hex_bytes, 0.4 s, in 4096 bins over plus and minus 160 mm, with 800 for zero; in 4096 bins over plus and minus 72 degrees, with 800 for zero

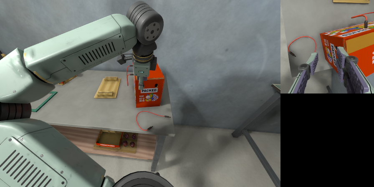R 6 266 390, -1 93 37, 10 -37 92, 38. Camera 497, 0 65 76, 100 0 0

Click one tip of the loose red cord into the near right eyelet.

4CF678AE58BA7C7855AE7
